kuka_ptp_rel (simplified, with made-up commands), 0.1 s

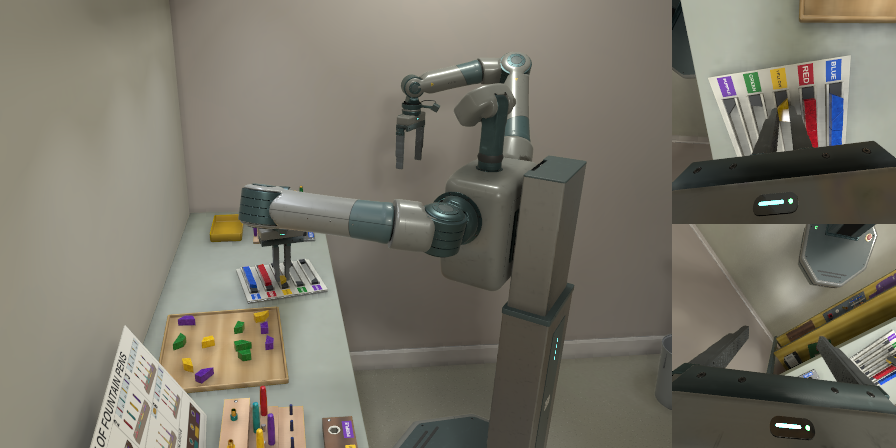R joints -18 132 29 116 -52 78 -141, 470 -359 304, 0 0 -100, 0 100 0, 128. L joints 100 34 -111 100 -85 73 -154, 614 182 36, 0 0 -100, 62 79 0, 19. Torso joints 647. Base. Camera -452 1459 886, 52 -77 -38, -83 -56 0

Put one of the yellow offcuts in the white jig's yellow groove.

L: PTP_REL {A1 -0.07, A2 -0.05, A3 -0.01, A4 -0.09, A5 -0.01, A6 -0.01, A7 -0.03}
L: GRIP(36.0)
